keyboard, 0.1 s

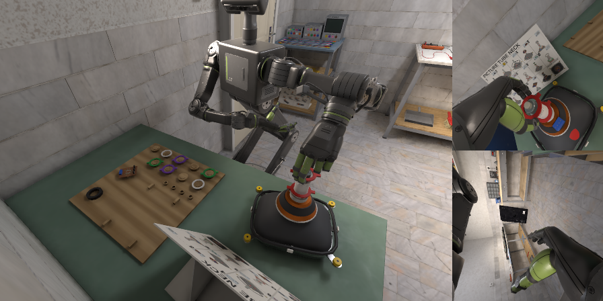R 261 476 863, 80 -34 50, 59 59 -55, 96, tips 15 -12 123, 21 106 124, 4 106 125, -13 107 122, -28 104 102. L 195 387 395, -2 100 -2, 65 2 76, 50, tips 15 -13 124, 24 -79 125, 6 -78 125, -10 -42 58, -22 -41 53. Base. Camera 650, -2 62 78, 100 3 0

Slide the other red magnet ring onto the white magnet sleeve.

L> f2 x15
